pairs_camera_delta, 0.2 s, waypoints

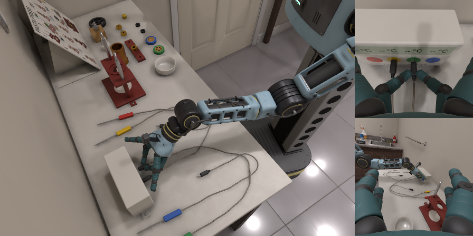R -64 -463 806, 10 86 -50, -98 1 -18, 112, tips 19 -66 131, 19 66 131, -19 66 131, -19 -66 131. L -110 144 748, -63 69 34, -50 -70 50, 112, tips 19 92 115, 19 -92 115, -19 -11 128, -19 12 129. Base. Camera 757, -5 -55 -83

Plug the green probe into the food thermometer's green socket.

R: position x=+0 y=+1 z=+0 rotation rx=+0.1 ry=+0.0 rz=+0.0 | L: position x=-2 y=+1 z=+0 rotation rx=-0.4 ry=-0.3 rz=+0.7 thumb thumb_x=+0 thumb_y=+0 thumb_z=-1 index index_x=+0 index_y=+0 index_z=+0 middle middle_x=+0 middle_y=-9 middle_z=-2 ring ring_x=+0 ring_y=+9 ring_z=-2 | base forward=+0 left=+0 turn_left=+0.0
